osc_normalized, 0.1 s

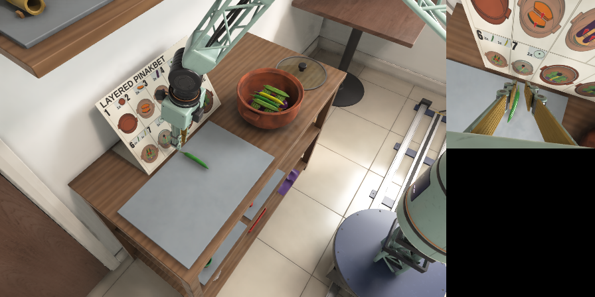R 867 357 857, 20 4 -98, 17 -99 0, 24. Camera 358 786 1703, 35 -47 -81, -81 -59 -1

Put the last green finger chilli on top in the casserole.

[-0.001, 0.004, -0.024, 0.000, 0.000, 0.000, 0.72]
